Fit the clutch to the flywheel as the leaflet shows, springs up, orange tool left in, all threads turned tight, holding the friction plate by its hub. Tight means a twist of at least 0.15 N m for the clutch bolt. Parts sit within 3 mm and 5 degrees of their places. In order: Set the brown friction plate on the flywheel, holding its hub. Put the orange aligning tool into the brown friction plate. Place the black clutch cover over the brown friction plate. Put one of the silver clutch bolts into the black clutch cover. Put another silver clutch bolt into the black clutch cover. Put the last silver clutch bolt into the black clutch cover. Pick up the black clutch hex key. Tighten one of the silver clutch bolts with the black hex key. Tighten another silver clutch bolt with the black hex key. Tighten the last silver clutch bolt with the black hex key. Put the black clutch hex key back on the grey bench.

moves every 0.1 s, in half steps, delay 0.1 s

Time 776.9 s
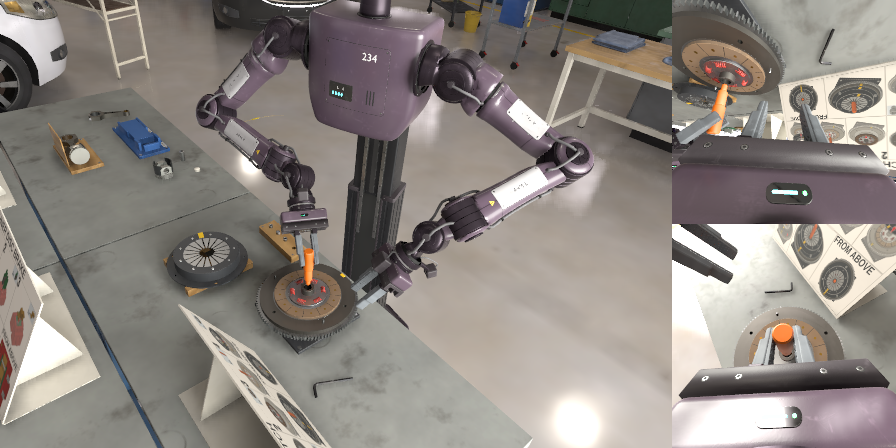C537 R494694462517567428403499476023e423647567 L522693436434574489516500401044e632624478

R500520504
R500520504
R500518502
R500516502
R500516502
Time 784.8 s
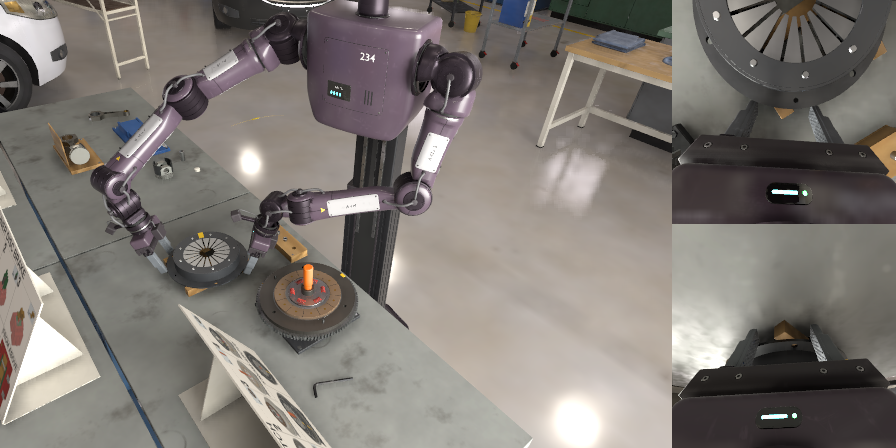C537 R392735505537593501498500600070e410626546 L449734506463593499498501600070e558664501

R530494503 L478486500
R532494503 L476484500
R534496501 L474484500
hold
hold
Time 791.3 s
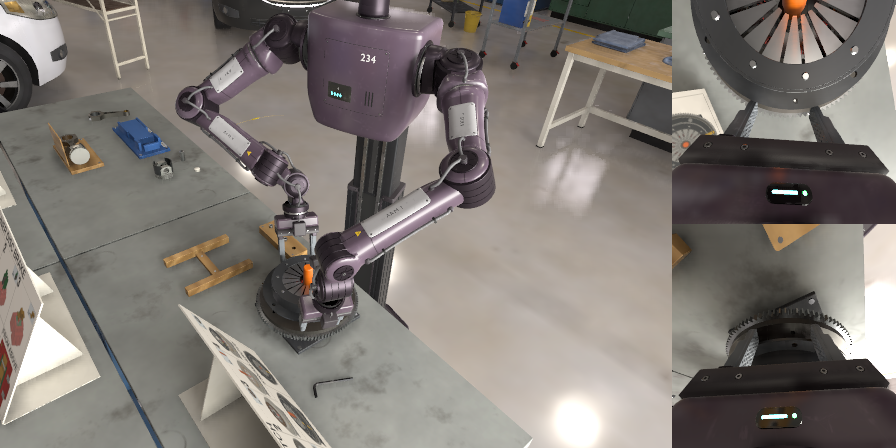C537 R486718492506594468596503527072e414637555 L502718437489594532596501528071e568614441

R512482477
hold
hold
L488490529
R510482475 L488492529
R510484475490498495500 L490494529
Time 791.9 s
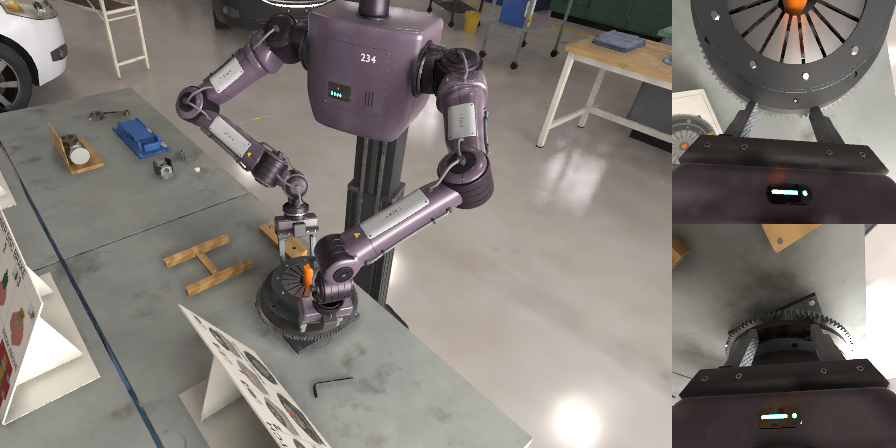C537 R486719492506594468596503527072e415637555 L502719437489594532596501528071e568614441

R510486475 L490496529
R510486475490498495500 L490496529
R510484475 L490496529
R510484475 L488494529
hold
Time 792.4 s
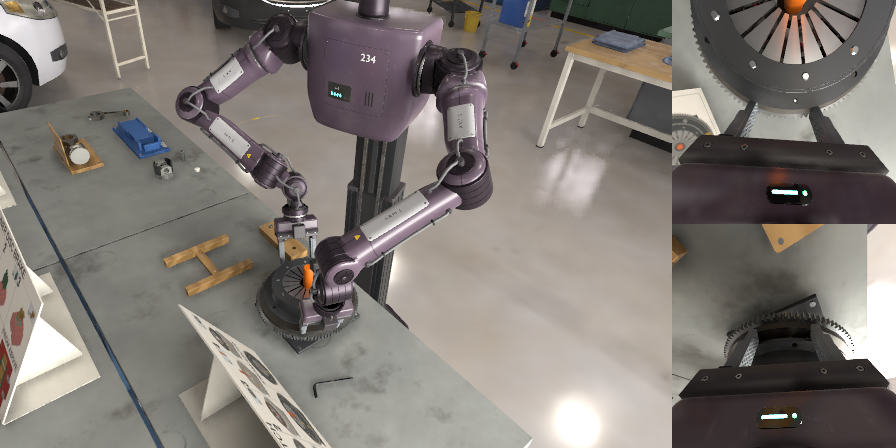C537 R486721492507594468596502528072e414637555 L502721437489594532596501528071e568615442

R512482477496498498500 L488490529502500504500
R510482477502498500500 L488490529496500502500
R512482475504500500500 L488490527494502501500
R512482475504500500500 L488490527494502501500
R512484475504498500500 L488490529496502500500
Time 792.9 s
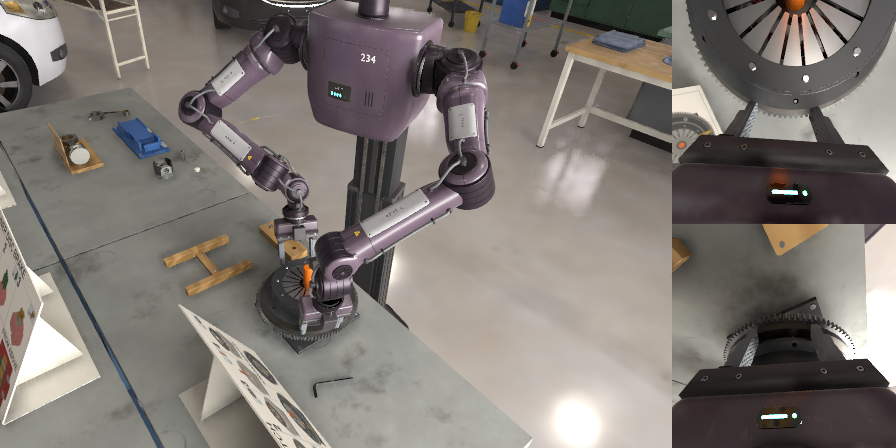C537 R486721492505597474596502528072e417639552 L502721437491597524596502529071e569615442

R510484477504498500500 L488490529496502500500
R510484477504498502500 L488490529494502499500
R510482475502498502500 L488490529496502502500
R510482475498498500500 L488490529502502502500
hold
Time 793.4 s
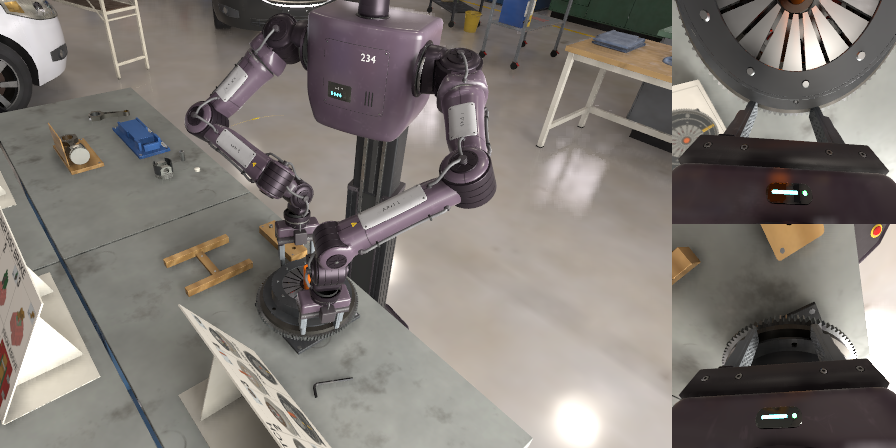C537 R485721493502599488596502528072e423643544 L502721437494599511596502528071e569614441

hold
R510482477 L488490529
R510484479
R510484481490500499500 L490492525508502503500
R509486483 L490492523
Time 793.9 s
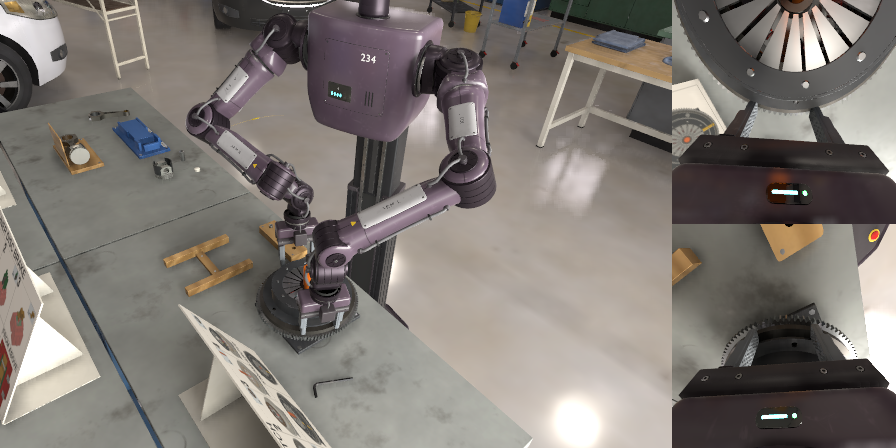C537 R485721493502599489596501529072e423643543 L502721437495599511596502528071e569614441

R509488485492498497500 L492494519506500502500
R507490489 L495494518
R507490491494500499500 L495494514
R507492491 L495496512504500502500
R507492493496498500500 L497496510
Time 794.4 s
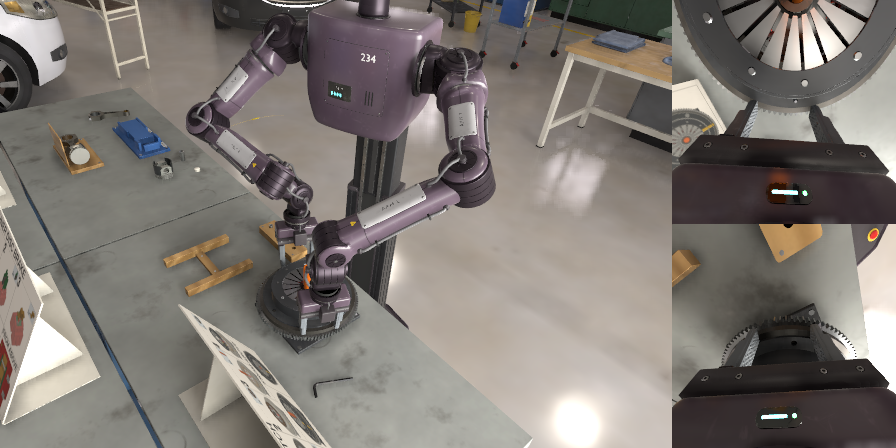C537 R485721493502599489596501528071e423643543 L502721437495599511596502528071e568614441

R505494492 L497498508502500502500
R504496494498498500500 L499498506
R504498496 L500498504500500500500
R504498498498498500500 L500500502
R502498500500498500500 L502500500
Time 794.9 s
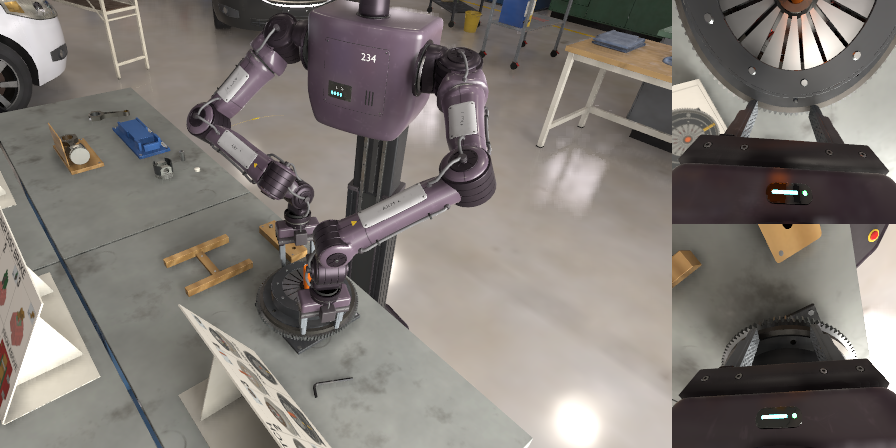C537 R486721493502599489596501528070e424643543 L502721437495599511596502528070e568614441

R502498502 L504498498500498500500
R500498504 L504498496
R499496506 L504498498
R499496508 L502496498
L502496500
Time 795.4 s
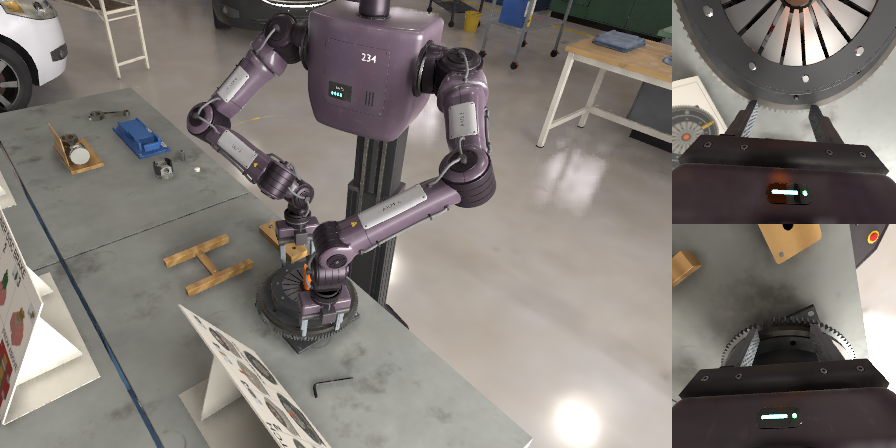C537 R486721493502599489596501529070e423643543 L502721436495599511596502529070e569614441

hold
hold
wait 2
R498500502 L500498502
hold
L500498504
